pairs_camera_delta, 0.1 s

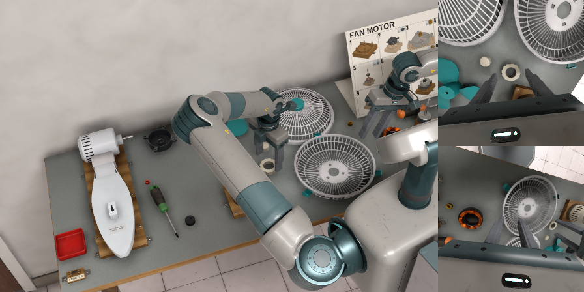R 465 -39 1797, -23 69 69, -93 5 -36, 40. L 159 42 1862, 7 65 76, 63 56 -54, 80. Base. Camera 1502, -8 -64 -76

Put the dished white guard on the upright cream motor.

R: position x=+31 y=+19 z=+6 rotation rx=-1.0 ry=-1.2 rz=+1.1 | L: position x=+1 y=+1 z=+2 rotation rx=+0.1 ry=+0.0 rz=+0.1 | base forward=+0 left=+0 turn_left=+0.0
